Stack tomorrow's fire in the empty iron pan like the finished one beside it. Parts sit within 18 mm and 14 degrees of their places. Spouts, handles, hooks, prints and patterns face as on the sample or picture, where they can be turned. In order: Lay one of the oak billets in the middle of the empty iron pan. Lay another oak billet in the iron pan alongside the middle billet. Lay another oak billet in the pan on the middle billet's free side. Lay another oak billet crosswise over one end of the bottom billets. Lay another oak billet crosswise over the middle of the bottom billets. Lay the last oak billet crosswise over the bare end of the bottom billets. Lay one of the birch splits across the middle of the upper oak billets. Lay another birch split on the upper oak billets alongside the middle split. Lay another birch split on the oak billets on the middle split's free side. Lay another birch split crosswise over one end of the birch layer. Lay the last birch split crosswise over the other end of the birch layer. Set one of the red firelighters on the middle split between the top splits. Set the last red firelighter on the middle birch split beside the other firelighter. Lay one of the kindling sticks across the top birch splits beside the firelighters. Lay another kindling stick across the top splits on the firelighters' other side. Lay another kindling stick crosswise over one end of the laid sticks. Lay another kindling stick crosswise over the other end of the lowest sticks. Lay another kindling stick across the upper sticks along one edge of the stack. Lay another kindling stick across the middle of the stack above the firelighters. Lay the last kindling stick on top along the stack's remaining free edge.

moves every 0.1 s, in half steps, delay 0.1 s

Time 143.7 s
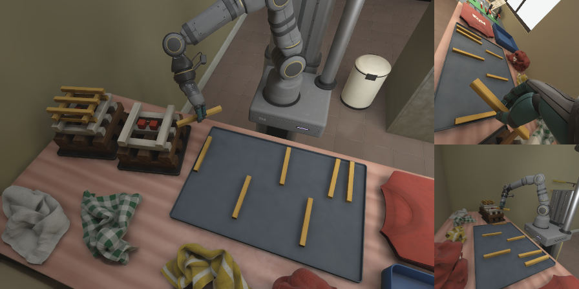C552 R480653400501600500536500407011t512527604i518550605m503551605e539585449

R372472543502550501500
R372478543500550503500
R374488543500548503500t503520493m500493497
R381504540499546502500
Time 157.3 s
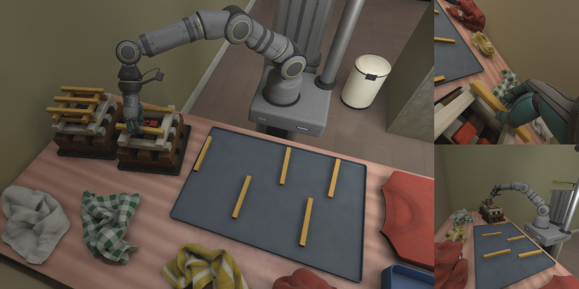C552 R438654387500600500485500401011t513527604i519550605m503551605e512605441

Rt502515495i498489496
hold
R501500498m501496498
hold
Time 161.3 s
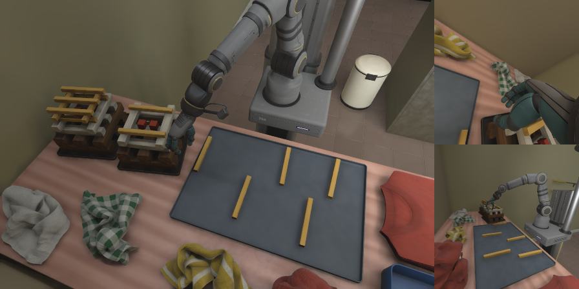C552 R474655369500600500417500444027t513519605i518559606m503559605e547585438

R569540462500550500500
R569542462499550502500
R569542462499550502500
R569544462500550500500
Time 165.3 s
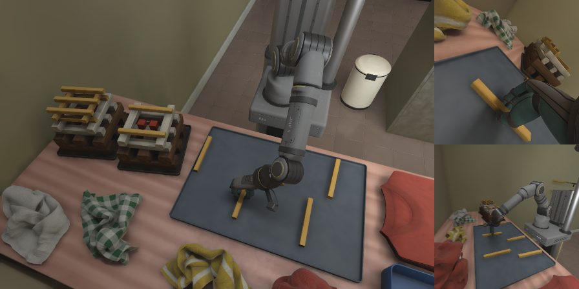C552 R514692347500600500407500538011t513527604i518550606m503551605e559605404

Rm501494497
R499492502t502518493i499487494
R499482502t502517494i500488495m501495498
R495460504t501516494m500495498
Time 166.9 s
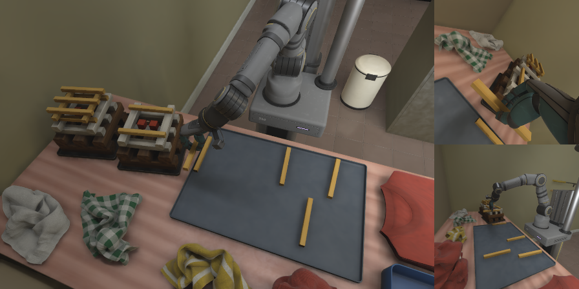C552 R477654370500600500404500528011t513527604i518550605m503551605e550589425

R383456574500492500500
R383460574500492500500
R380464575500490500500
R379472576499490502500
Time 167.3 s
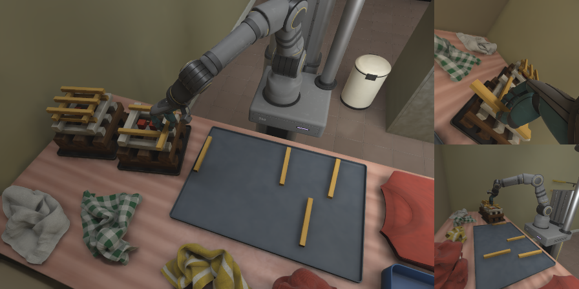C552 R457647383501600500403501523011t512527604i519550605m503551605e544589429

R378478578499490502500
R383494574499492502500
R392512569500492500500
R414526553502492501500
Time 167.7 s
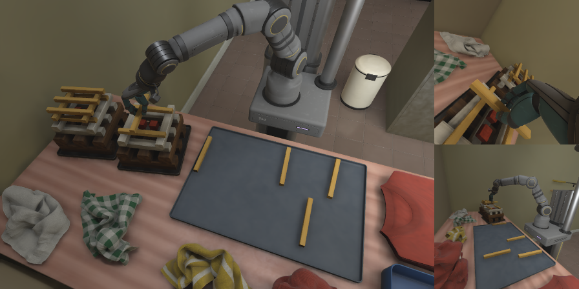C552 R437644396501600500402501518011t512527604i519550605m503551605e534592429

R446534534
R472530517
hold
R497508500499500502500
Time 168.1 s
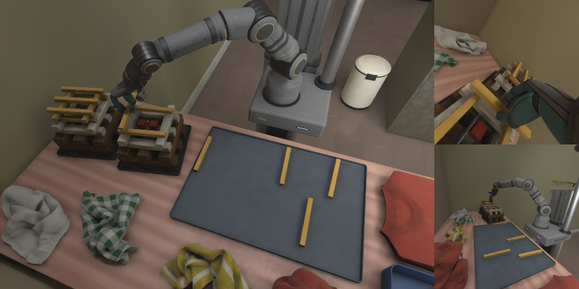C552 R427649402500600501401500515011t512527604i519550605m503551605e527597430

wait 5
R501500498
hold
hold
hold
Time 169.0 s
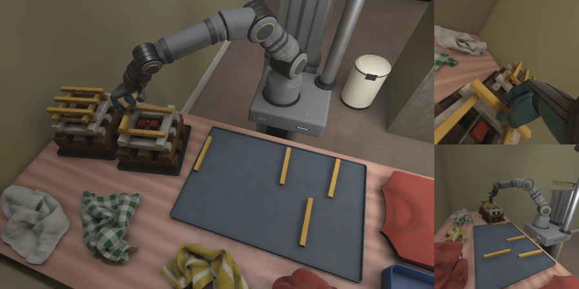C552 R427650402500600500401500515011t512527604i519550605m503551605e527597430

R501508498500502500500
R503518500t503521491i498486494m501493497
R501526498
R500524500500502500500t503516494i498489496m500495498
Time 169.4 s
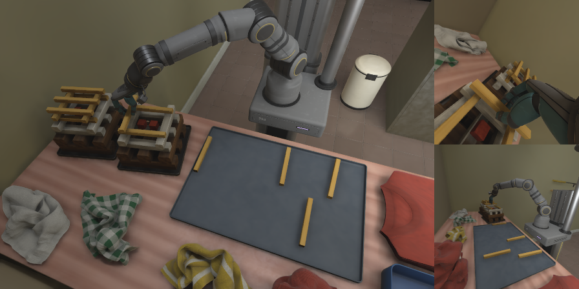C552 R428651402500600500401500516011t513527604i518550605m504551605e527597429

Rt501505499i500496499m500498500
Rt500499500i501500500m499501500
Rt499499500i501501500m500501500
Rt500499500i501502500m500502500
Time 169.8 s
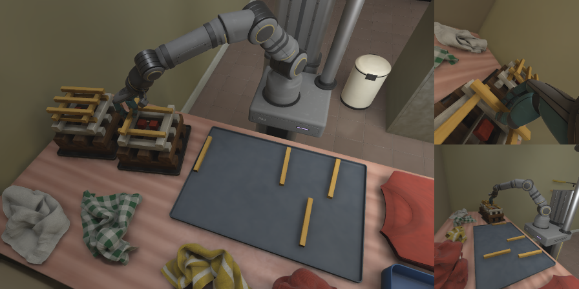C552 R428654402500600500401500516014t513525604i519551605m503552605e526597429

Rt500498500i500502500m500503500
Rt500495500i500506500m500505500
Rm500505500
Ri499504500
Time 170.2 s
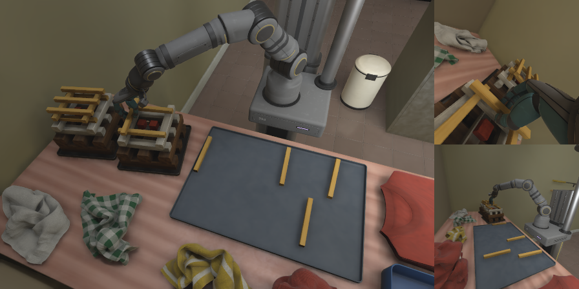C552 R428654402500600500401500516021t512522604i519555605m503556605e526597429

Ri499502500
R500490500
R500478500
R518460496500502500500
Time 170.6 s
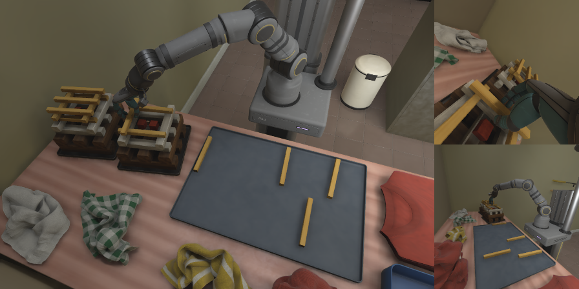C552 R428653402500600500401500516026t512520604i518558605m503558605e526597429

R543446490500504500500
R577452481500506500500
R608478474501510498500
R629506470501510498500
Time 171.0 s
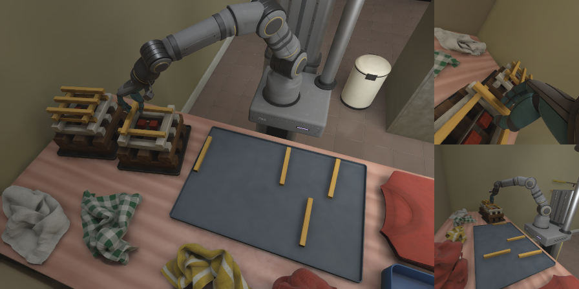C552 R436646400499600500402499519026t512520604i518558605m503558605e532593430

R635524467501512498500
R637536469500512500500
R634544469500512500500
R631552469501512498500
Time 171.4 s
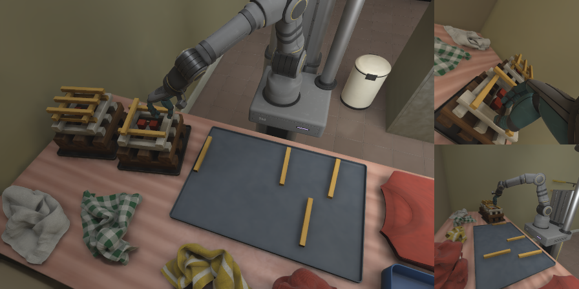C552 R458650395499600500403499525026t512520604i518558605m503558605e545586435

R629562470501510498500
R615578472501510498500
R598596477500508497500
R571608483500506497500
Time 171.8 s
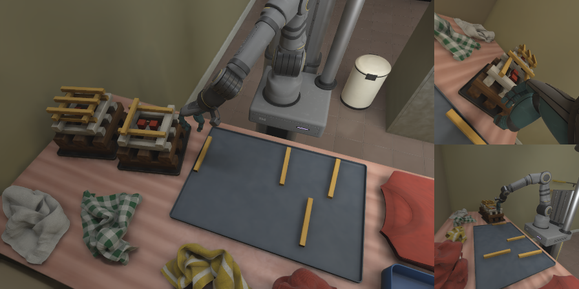C552 R480661390499600500405499531026t512520604i518558605m503558605e552584439

R543614490e490514457
R521598496500502500500
R506574499
R500544500
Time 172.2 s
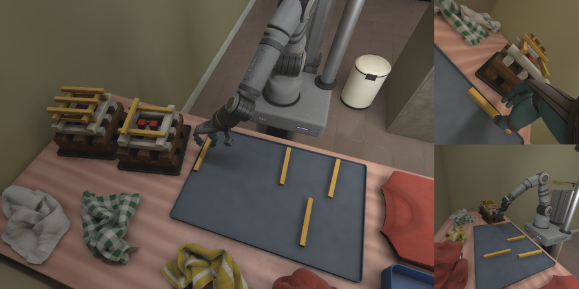C552 R487679388500600500406500533026t512520604i518558605m503558605e552586433

hold
hold
hold
R500500500
hold
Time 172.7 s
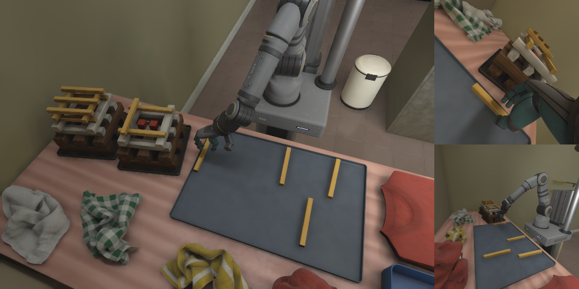C552 R487683388500600500406500533026t512520604i518558605m503558605e551587430

R500502500
R500510500
R500518500
R501526498
R500528497
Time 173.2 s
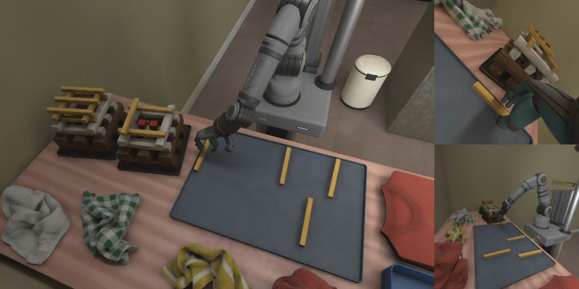C552 R487685388500600500406500533026t512520604i518558605m503558605e551587429

R498524499
R500518500
hold
R504504498
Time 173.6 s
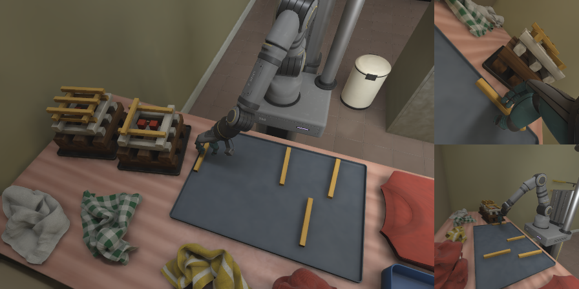C552 R487688388499600500406499533026t512520604i518558605m503558605e550589426

R514504495
R522504491
R527504491
R524502491
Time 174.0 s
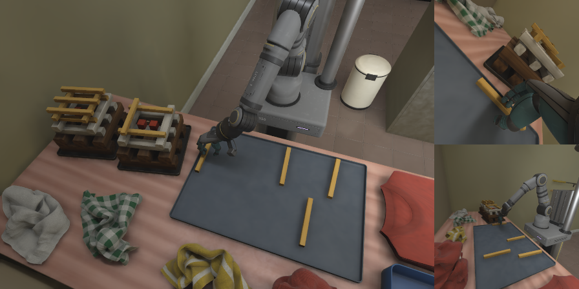C552 R490688387499600500406499533027t512520604i518559605m503559605e551588426

R516494495
R504488498
R480484507
R465486513
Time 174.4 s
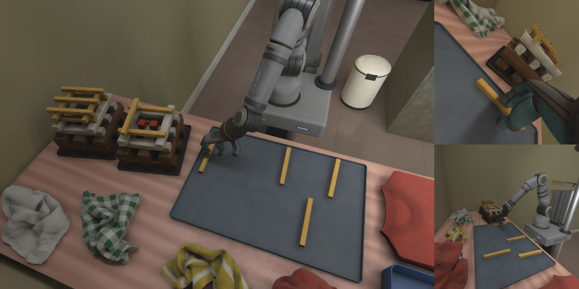C552 R492687386499600500406499533026t512520604i518558605m503559605e552588427

R467490513
hold
R493498502
hold
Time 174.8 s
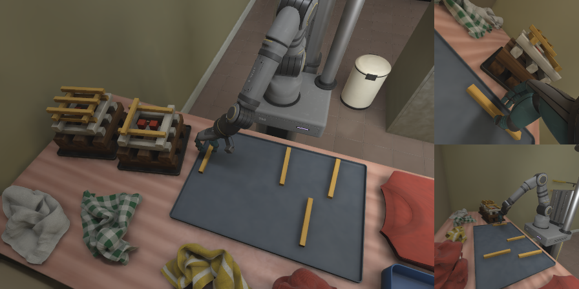C552 R487686388500600500406500533026t512520604i518558605m503559605e551588428

R498500499
hold
R498508499
R500520500
R500528500
R501530498i500499500
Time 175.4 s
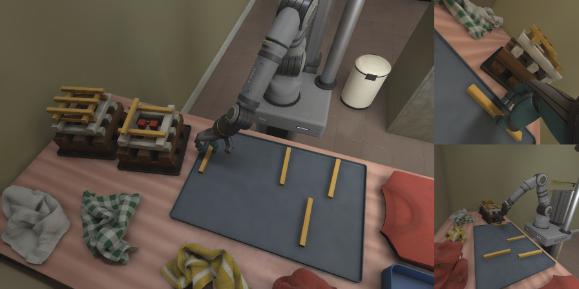C552 R487687388500600500406500534026t512520604i518558605m503559605e550588427

R501524498t500504500i500495500m500495500
R498516499i500495500
Rt500504500i500494500m500495500
Rt500504500i500495500m500495500
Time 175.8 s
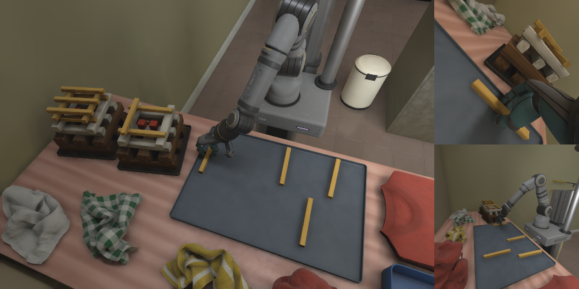C552 R487691388500600500406500533020t512522604i518555605m503555605e550590424

R500500500m500496500
Rt500503501
Rt501507498i499494498m500498499
Rt502521492i499485494m501493497
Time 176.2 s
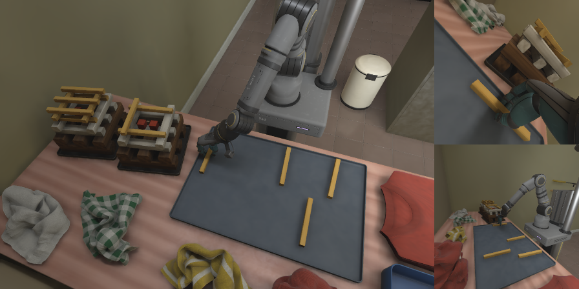C552 R487692388500600500406500533014t512525605i518551606m503551606e550590424

Rt504530486i499480491m501490495
Rt503525489i499482492m500491496
R500498500i500481492m500490496
R499488502t502523490m500491496
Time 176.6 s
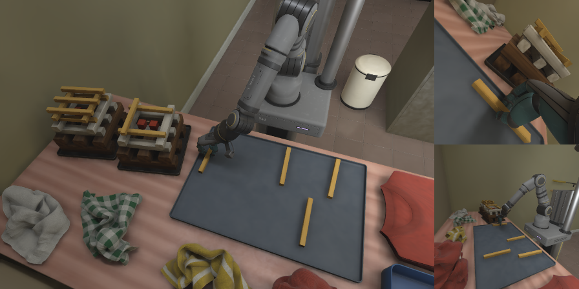C552 R487692388500600500406500533010t513528604i515550605m504550605e550590424

R497474500t502521491i504483493m501493497
R497450500t500519492i504484494m501495498
R496424499500498500500t500517494i502486495m500496498
R490398503t500516495i498489496m500495498
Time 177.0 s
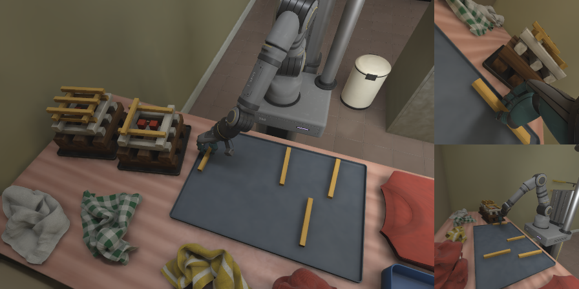C552 R487688388500600500406500533011t513526604i519549605m504550605e550588426

R481382505500496500500t501515496i498491497
R464376511500496500500t502514496i499491497m500495498
R448380516501492498500t502513496i499492497
R427392520501490498500t502512496m500496498
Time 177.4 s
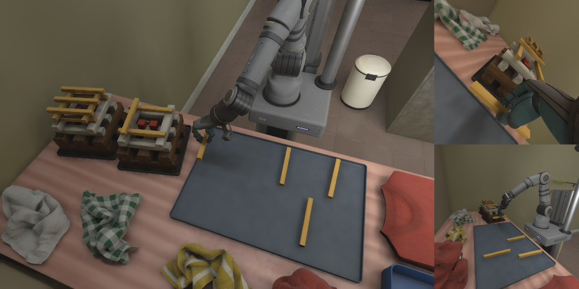C552 R484670389499600500405500531011t512526604i518549606m504550605e552584437

R411406525500486500500i499493497
R395422528500484500500
R389438531500484500500t502516495i499491496m500495498
R390460532502484501500t502519493i499488495m500494497
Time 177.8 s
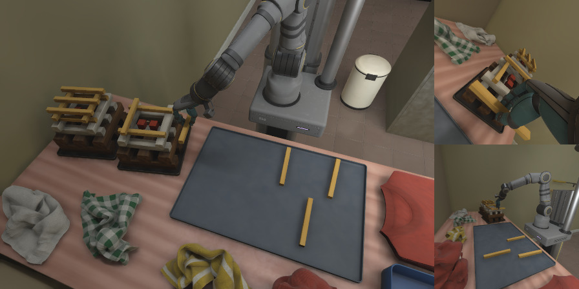C552 R471653393500600500403500525012t512526604i518549605m503550605e551583441

R404480527500486503500t503521492i499486495m500493497
R431502521500488503500t503522491
R460514512t503522491i499485494m501493497
R484514505t503521492
